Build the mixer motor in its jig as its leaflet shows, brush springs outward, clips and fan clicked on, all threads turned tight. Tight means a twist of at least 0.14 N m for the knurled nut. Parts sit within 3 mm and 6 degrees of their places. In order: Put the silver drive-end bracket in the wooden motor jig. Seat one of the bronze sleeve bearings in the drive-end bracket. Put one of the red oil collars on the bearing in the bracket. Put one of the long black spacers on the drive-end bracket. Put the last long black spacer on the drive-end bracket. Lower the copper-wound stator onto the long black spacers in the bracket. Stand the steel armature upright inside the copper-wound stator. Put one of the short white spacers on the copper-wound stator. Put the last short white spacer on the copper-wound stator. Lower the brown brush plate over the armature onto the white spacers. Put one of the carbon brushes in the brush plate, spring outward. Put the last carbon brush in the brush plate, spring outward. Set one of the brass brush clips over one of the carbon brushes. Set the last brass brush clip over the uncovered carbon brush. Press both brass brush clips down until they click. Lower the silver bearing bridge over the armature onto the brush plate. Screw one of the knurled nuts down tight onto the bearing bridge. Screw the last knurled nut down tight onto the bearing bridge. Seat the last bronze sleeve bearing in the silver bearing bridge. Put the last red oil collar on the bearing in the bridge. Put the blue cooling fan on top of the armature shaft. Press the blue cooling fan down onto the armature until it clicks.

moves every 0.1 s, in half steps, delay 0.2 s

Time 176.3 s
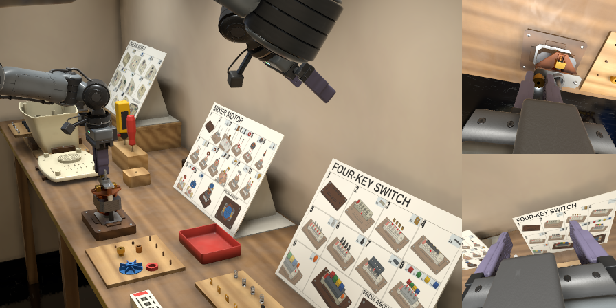C518 R538560546566565537541509409094e516516444 L410641655501600501527501404019e358561593

L500502498500604500500
L500502498500604500500
L500502498500604500500
L500502498500604500500
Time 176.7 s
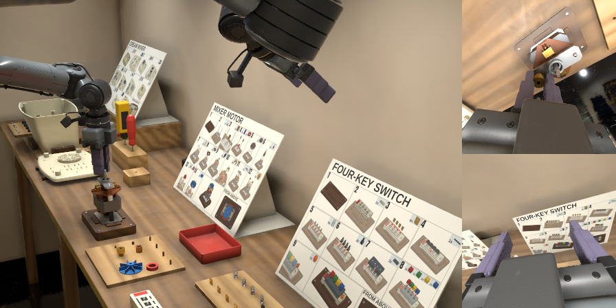C518 R538560546566565537541509409094e516516444 L410641655501600500450501413019e352556606

L500502498502602500500e486474545
L500502498502602500500
L500502498500604500500
L500502498500604500500
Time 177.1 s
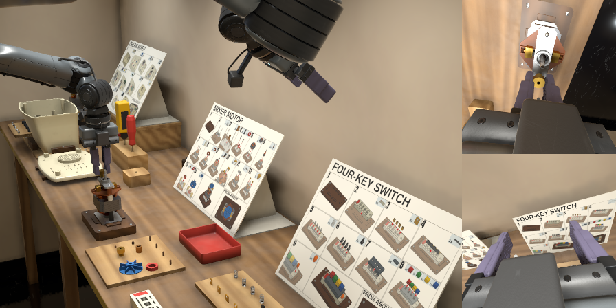C518 R538560546566565537541509409094e516516444 L410641655501600500401501485019e348549617

L500502498500604500500e498476534
L500502498500604500500
L500502498500604500500
L500502498500604500500
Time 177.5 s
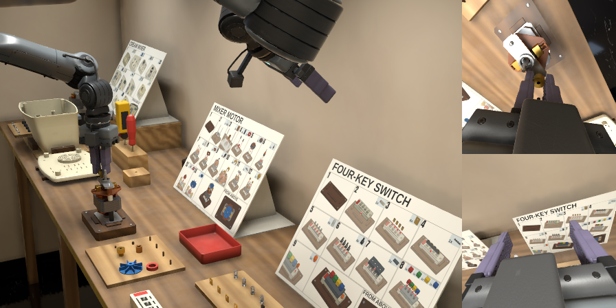C518 R538560546567565537541509409094e516516444 L410641655500600499415501552019e347543625

L500502498500604500500e505480524
L500502498500604500500
L500502498500604500500
L500502498500602500510
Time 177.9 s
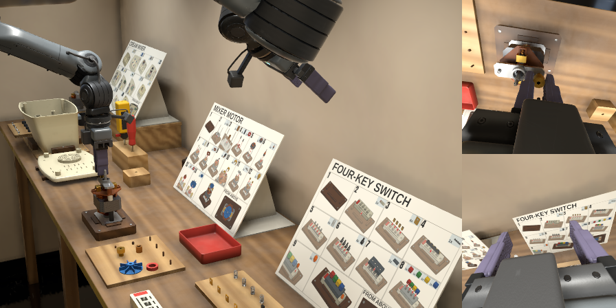C518 R538560546566565537541509409094e516516444 L410641655500600499478501598019e348538631

L500502498500592500507
L500502498500576500500
L500502498500542500500
L500502498500514500500
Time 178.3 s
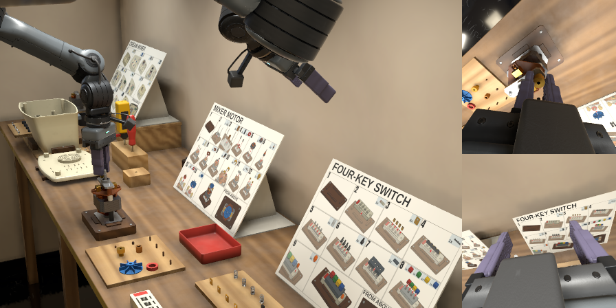C518 R538560546567565536541509409094e516516444 L410641655499600500549501587023e349533636

hold
hold
hold
hold
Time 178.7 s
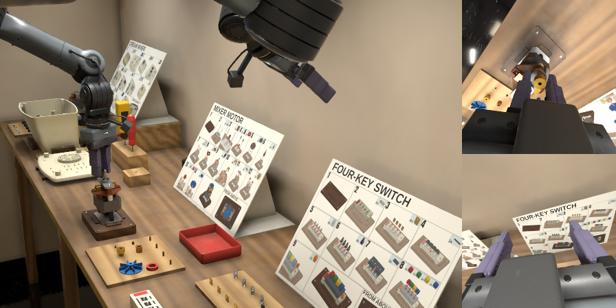C518 R538560546566565536541509409094e516516444 L410642654500600500551501586026e349533636

hold
L500500500500468500500
L500500500500434500500e495518482
L500500498500414502500
L500500498500402500500
L502500500500396500500
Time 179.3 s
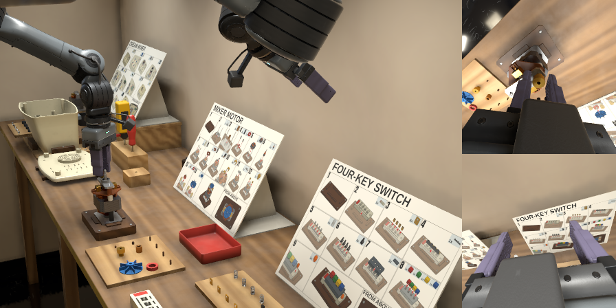C518 R538560546566565537541509409094e516515444 L410641654500600499520501598026e349536633

L498500500500396500500
L500500500500396500500e495526470
L498500500500396500500
L500502500500396500500
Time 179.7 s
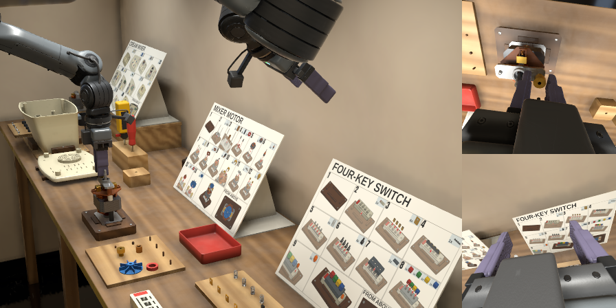C518 R538560546566565536541509409094e516515444 L410641654500600499437501577026e347541628

L502500502500396500500
L500500500500396502500e504530460
L500502498500396502500
L500502498500396500500
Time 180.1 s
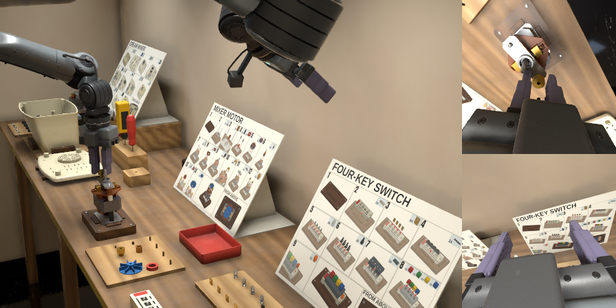C518 R538560546566565536541509409094e516516444 L410641655501600499402501518026e348547620

L500500502502396500500
L500500502500396500500e514530451
L502500500500396500500
L500500498500396502500
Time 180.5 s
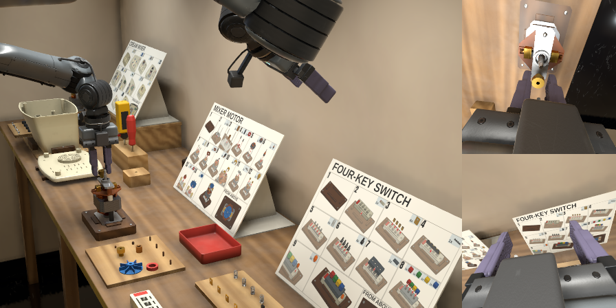C518 R538560546566565536541509409094e516516444 L410641655501600500418501442026e350553611

L500500500500396500500
L500500500500396500500
L500500500500396500500e529522439
L500500500502396502500
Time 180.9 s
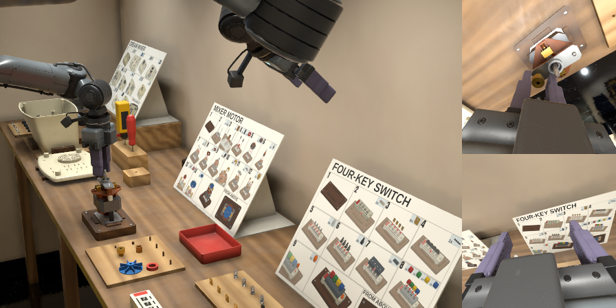C518 R538560546566565536541509409094e516516444 L410641654501600500495500400026e355559599

L500502500502398502500
L502500502502398500500
L500500500500396500500
L500500500500396500500
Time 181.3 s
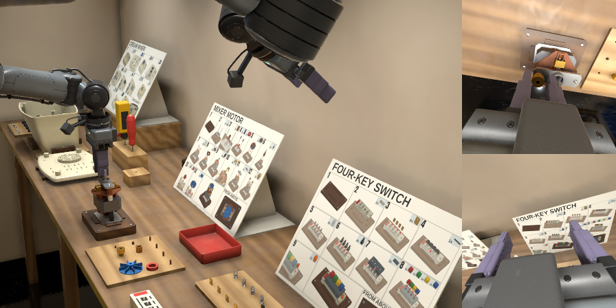C518 R538560546566565536541509409094e516515444 L410642655500600501561501421026e361562587

L500500500502398500500
L500498500502398500500
L500500500500396500500
L502500502500396500500
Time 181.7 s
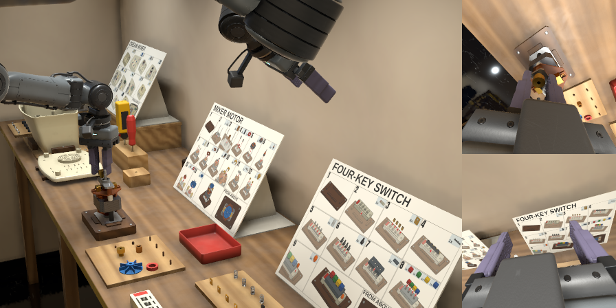C518 R538560546566565536541509409094e516515444 L410641654500600500600500499026e365563580

L502500502500398502500
L500500500500398502500
L500500500502396500500
L500500500502396500500
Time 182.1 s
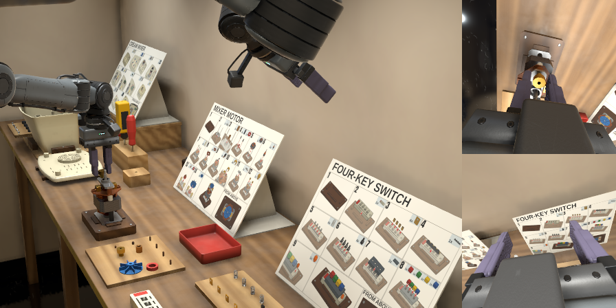C518 R538560546567565536541509409094e516515444 L410642655499600499577501564026e371563577

L500498500500400502474
L500500500500412502500e518500501
L500500500500428500500
L498500500500458500500
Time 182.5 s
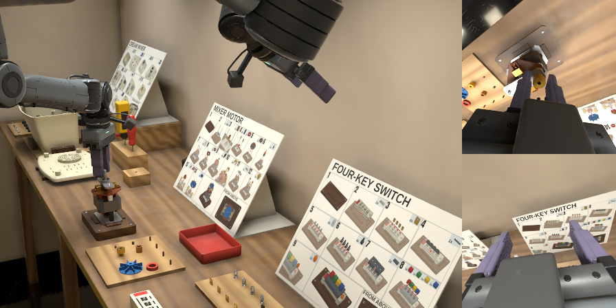C518 R538560546567565536541509409094e516516444 L410641654500600499510501599026e377563576

L502500500500486500500
hold
hold
hold
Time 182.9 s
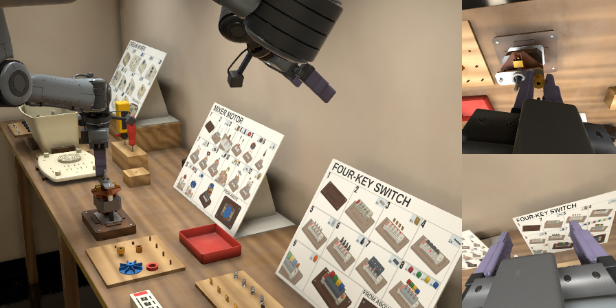C518 R538560546566565537541509409094e516516444 L410641655500600499483501599019e378563576

hold
L500500498500532500500
L500500498500566500500
L500500498500586500500
L502500498500600500500
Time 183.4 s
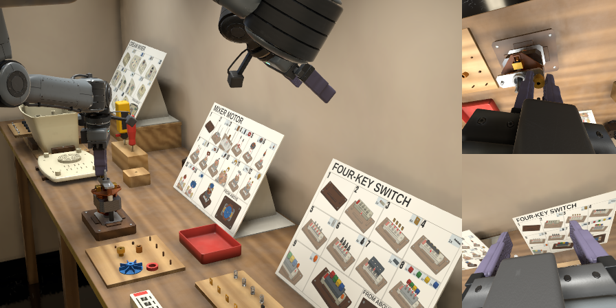C518 R538560546566565537541509409094e516516444 L410641655500600499507501600019e376563576

L500500498500606500500
L500500498500606500500
L500500498500604500500
L500500498500606500500
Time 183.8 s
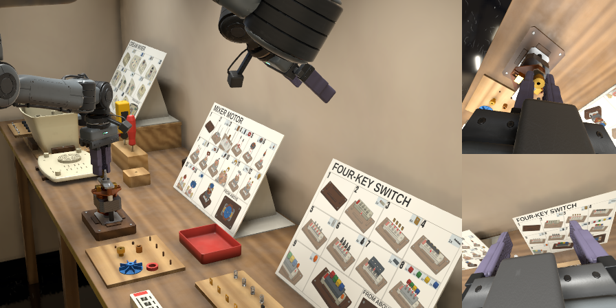C518 R538560546566565537541509409094e516516444 L410641655499600500575500566019e370564577

L500500498500606500500
L498500498500606502500e473496525
L498500498500606502500
L498500498498604500500
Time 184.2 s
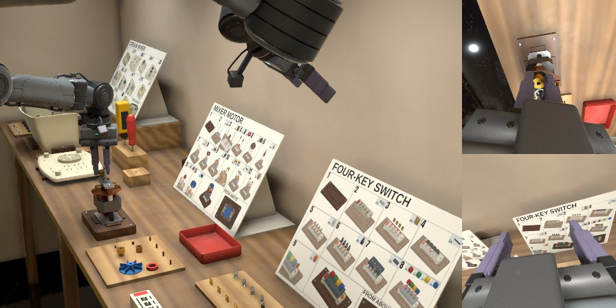C518 R538560546566565537541509409094e516516444 L411641655500600501600500492019e365563580

L500500498498604500500
L498500498500606500500
L498500498500606502500
L498500498500604502500
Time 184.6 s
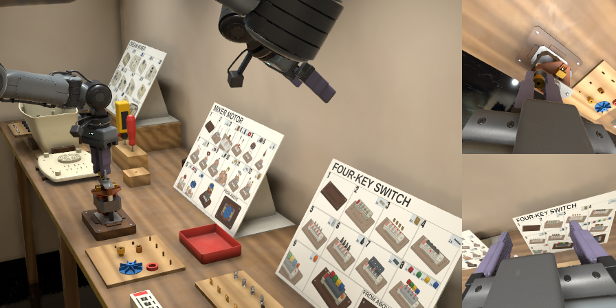C518 R538560546566565536541509409094e516515444 L411641655501600501563500422019e361562587

L500500500500604500500e469482561
L500500500500604500500
L500500500502604500500
L500500500502604500500
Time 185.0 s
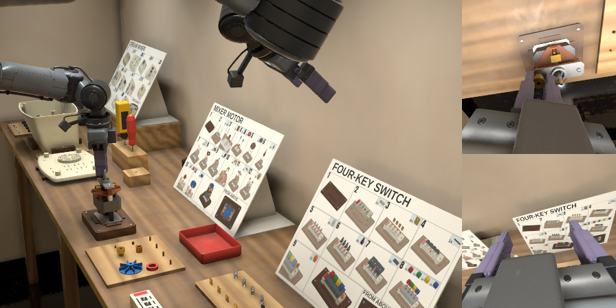C518 R538560546566565537541509409094e516515444 L411641654501600500488500401019e354558600

L500500500500604500500
L500500500500602500500e484474549
L500500500500602500500
L500500500500604500500
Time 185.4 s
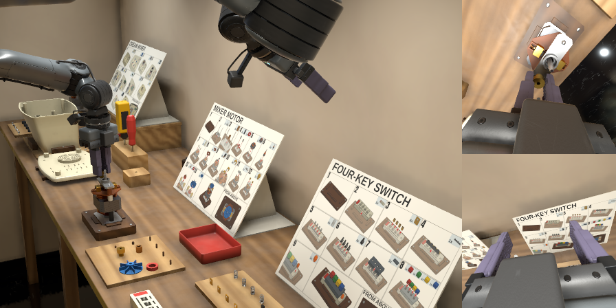C518 R538560546566565536541509409094e516516444 L410641654501600499415501448019e349552612

L500500500502604500500
L500500500502604500500e496474536
L500500502500604500500
L502500500500604500500
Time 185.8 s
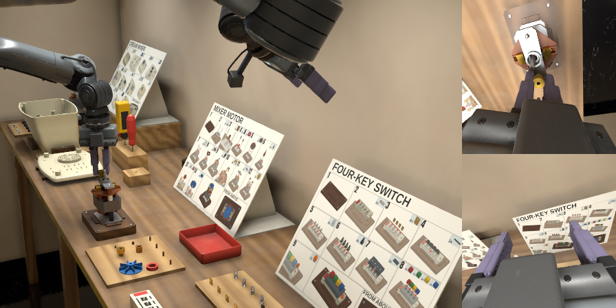C518 R538560546566565537541509409094e516516444 L410642654500600499401501515019e347546621

L502500500500604500500
L502500500500604500500e503480528
L502500500500604500500
L502500500500604500500
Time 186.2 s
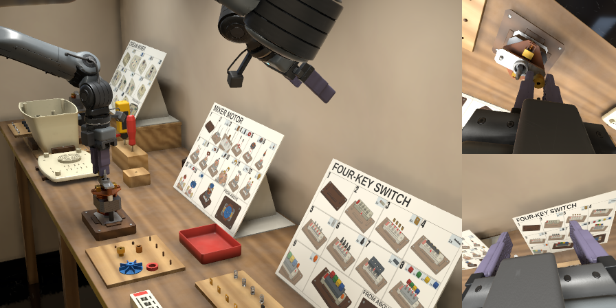C518 R538560546567565536541509409094e516516444 L410642654500600499442501582019e348540629

L502500500500604500500
L502500500500602500510
L502500500500590500507
L502500498500572500500
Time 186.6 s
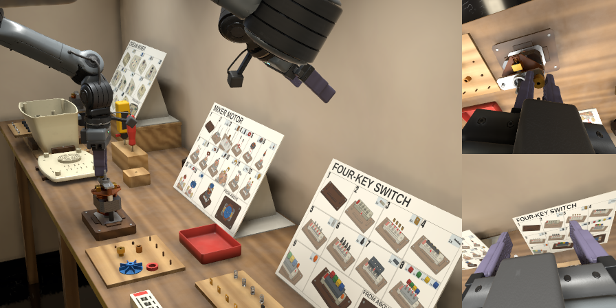C518 R538560546566565537541509409094e516516444 L410642655499600500518501598019e349535635

L502500498500544500500
hold
hold
hold
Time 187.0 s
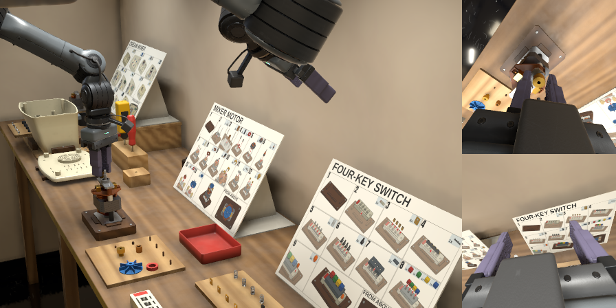C518 R538560546566565536541509409094e516516444 L410642654499600500551500586026e350533637

hold
hold
L500500500500468500500e497510488
L500500500500436500500
L500502498500414500500
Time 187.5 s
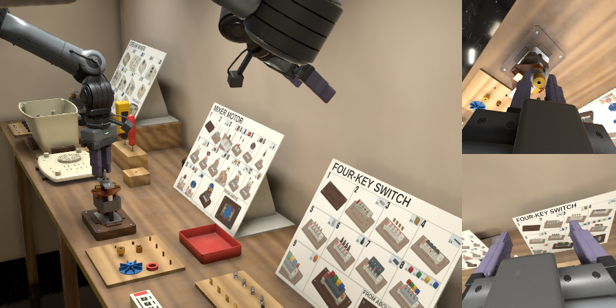C518 R538560546566565537541509409094e516516444 L410641655499600500542500591026e349534636

L500500502500402500500
L500500500500398500500
L500500500500396500500e493526472
L500500500500394500500
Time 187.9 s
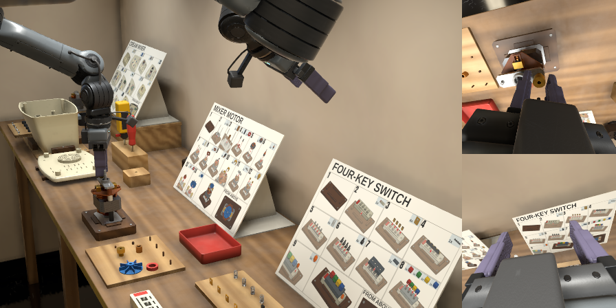C518 R538560546566565536541509409094e516515444 L410642654499600499473501596026e348538632

L498502500500394500500
L502500500502396500500
L500500500500396500500e500528464
L500500500500396500500
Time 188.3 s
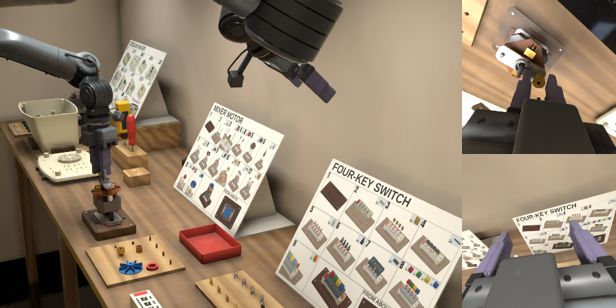C518 R538560546566565537541509409094e516516444 L410642654500600499411500546026e347543625

L500502500500396500500
L502500500500396500500
L500500500500396500500e510530452
L500500500500396500500
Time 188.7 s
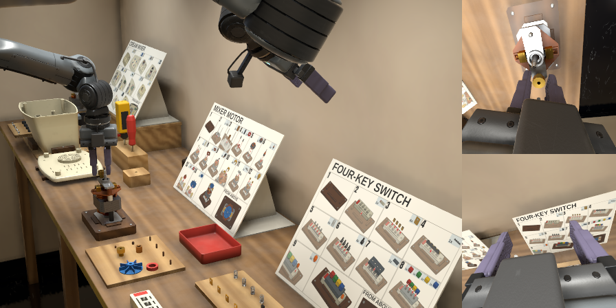C518 R538560546566565536541509409094e516516444 L410642654501600499405501469026e348549617

L500502498500396502500
L502500500500396502500
L502500500502396500500e523528443
L500500500502396500500
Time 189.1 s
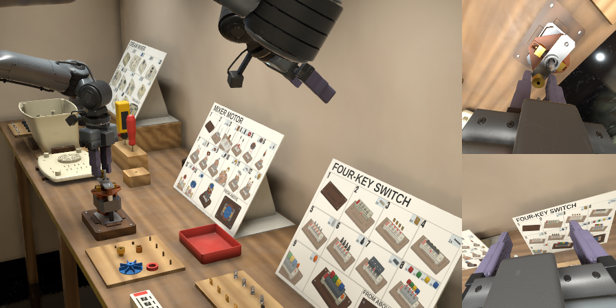C518 R538560546566565536541509409094e516516444 L411642655501600500466500406026e352555606

L498500500500396500500
L500500502500398500500
L500500500500398500500
L500500500502396500500
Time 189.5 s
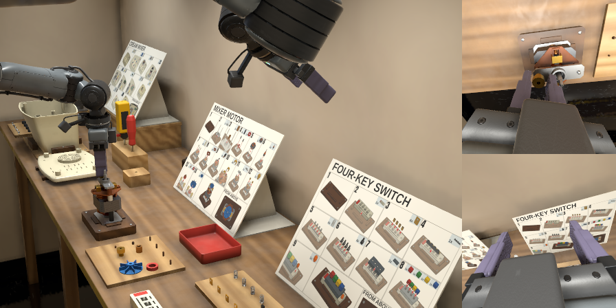C518 R538560546566565536541509409094e516516444 L410642655501600500535500406026e358561593

L500500500502396502500
L500500500500396502500
L502500500500398500500
L500500500502398500500
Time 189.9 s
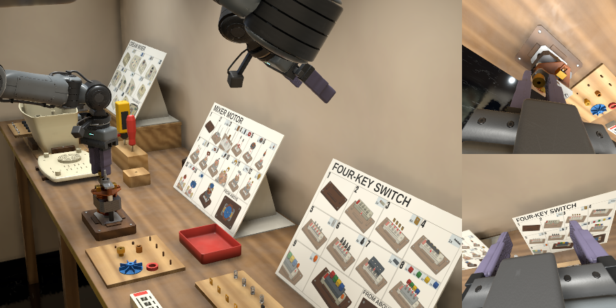C518 R538560546566565536541509409094e516516444 L410642654500600500592500460026e363563584

L500500500502398500500
L500500500500396500500
L502498502500396500500
L500498502502398502500
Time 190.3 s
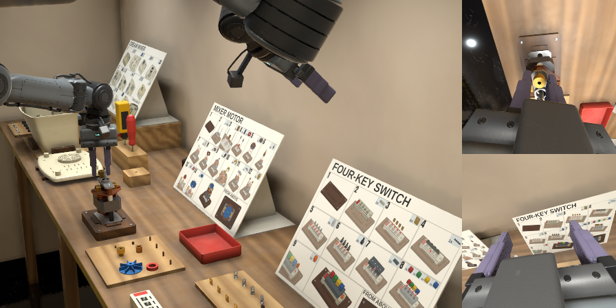C518 R538560546566565536541509409094e516516444 L410642654500600500592500538026e368563578

L500500500502398502500
L500500500500396500500
L500500500500398500474
L500500500500410502500
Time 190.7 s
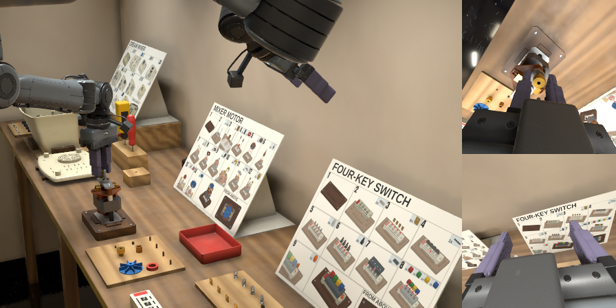C518 R538560546567565536541509409094e516516444 L410642654500600499537501593026e374563576

L500502498500428502500
L500500500502460500500
L500500500500488500500
hold
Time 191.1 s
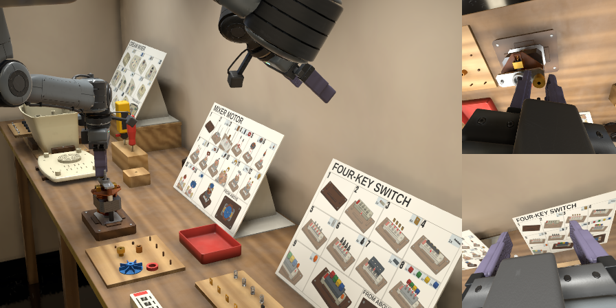C518 R538560546567565536541509409094e516516444 L410642654500600500484500599020e379563576

L500500500500500500500
hold
hold
L500500500500532500500
L500500500500566500500
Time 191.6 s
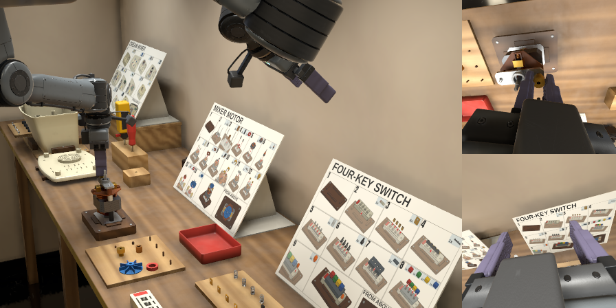C518 R538560546566565536541509409094e516516444 L410642654500600499483501599019e379563576

L500500500500586500500e464502502
L500500500500598500500
L500500500500604500500
L500500500500604500500
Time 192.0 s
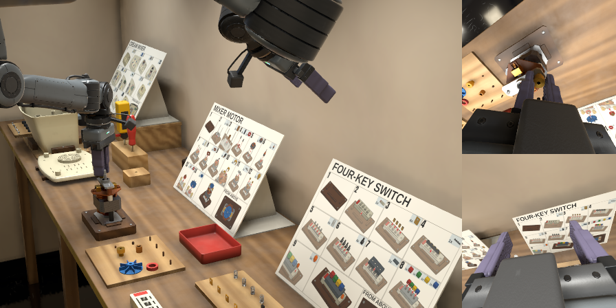C518 R538560546566565536541509409094e516515444 L410642654499600500543501590019e373563576

L500500500500604500500
L500500500500604500500
L500500500500604500500
L500500500502604500500
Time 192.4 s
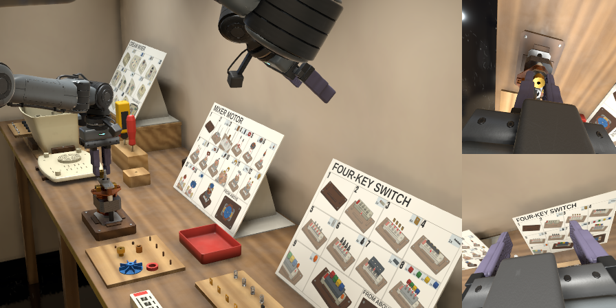C518 R538560546566565536541509409094e516515444 L410642654500600500598500522019e367563579

L500500500502604500500
L500500500500604500500
L500500500500604502500
L502500500500604502500e474492547
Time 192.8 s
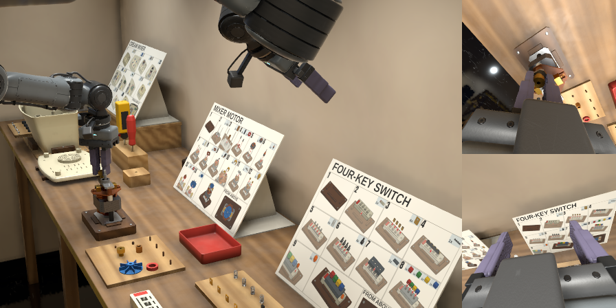C518 R538560546566565537541509409094e516515444 L410642654500600501588500453019e363563583

L502500500500604500500
L502500500500602500500
L502500500500602500500
L502500500500604500500
